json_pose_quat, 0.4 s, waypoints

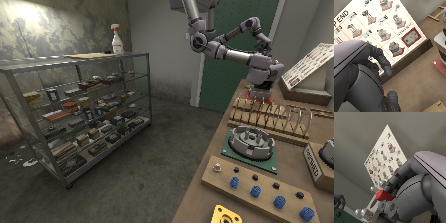R 505 39 1015, -29 96 1, 96 29 5, 12, tips 18 32 124, 22 60 125, 5 59 125, -12 43 56, -28 40 51. L 431 315 1051, 0 0 -100, -100 0 0, 13, tips 15 -27 109, 23 -66 110, 5 -43 74, -11 -40 66, -27 -37 59. Base. Camera 491 -970 1143, -50 73 -46, 82 57 1
{"right": {"position": [0.505, 0.039, 1.015], "rotation": [0.559, -0.407, -0.576, -0.437], "gripper": 0.012, "thumb": [0.018, 0.032, 0.124], "index": [0.022, 0.060, 0.125], "middle": [0.005, 0.059, 0.125], "ring": [-0.012, 0.043, 0.056], "little": [-0.028, 0.040, 0.051]}, "left": {"position": [0.431, 0.315, 1.051], "rotation": [0.001, 0.708, -0.706, 0.000], "gripper": 0.013, "thumb": [0.015, -0.027, 0.109], "index": [0.023, -0.066, 0.110], "middle": [0.005, -0.043, 0.074], "ring": [-0.011, -0.040, 0.066], "little": [-0.027, -0.037, 0.059]}, "base": [0.000, 0.000, 0.000]}

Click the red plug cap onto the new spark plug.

{"right": {"position": [0.504, 0.039, 1.016], "rotation": [0.558, -0.413, -0.575, -0.433], "gripper": 0.000, "thumb": [0.021, 0.074, 0.101], "index": [0.020, 0.038, 0.115], "middle": [0.005, 0.040, 0.115], "ring": [-0.012, 0.042, 0.056]}, "left": {"position": [0.431, 0.315, 1.052], "thumb": [0.015, -0.027, 0.108], "ring": [-0.012, -0.040, 0.065], "little": [-0.027, -0.038, 0.059]}}
